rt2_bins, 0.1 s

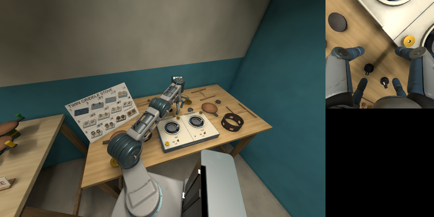R 22 -628 87, 0 0 -100, 86 50 0, 109, tips 0 -64 158, 64 0 157, 0 64 157, -64 0 158. Base. Head -77 42. Camera -41 81 725, 17 -72 -67, -97 -22 0

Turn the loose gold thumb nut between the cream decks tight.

0 122 138 132 128 128 126 118 128 129 128 128 128 128 128 127 128 129 128 128 128 128 128 128 128
